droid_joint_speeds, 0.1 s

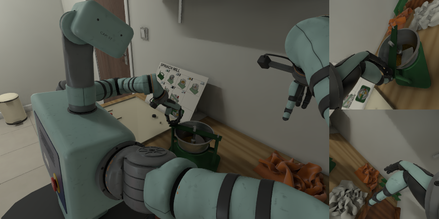R joints 80 99 -31 111 130 -109 74, 442 -346 397, 0 0 -100, 100 0 0, 81, tips 13 -10 103, 18 89 104, 3 89 105. L joints 69 46 -47 132 91 -112 96, 414 53 175, -1 0 -100, -87 49 1, 18, tips 12 -22 105, 18 -54 106, 4 -52 105. Torso joints 230. Base. Camera -69 -441 629, 57 65 -50, 75 -66 0

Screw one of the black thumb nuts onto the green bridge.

[0.01, -0.01, 0.00, 0.00, 0.00, -0.01, 0.01, 0.00, 0.000, 0.000, 0.000, 0.000, 0.000, 0.000, 0.000, 0.000, 0.000, -0.44, -0.10, 0.61, -0.43, 0.66, 0.67, -2.72, 0.96, 0.000, 0.000, 0.000, 0.000, 0.000, 0.000, 0.000, 0.000, 0.000, 0.000, 0.000, 0.000, 0.00]
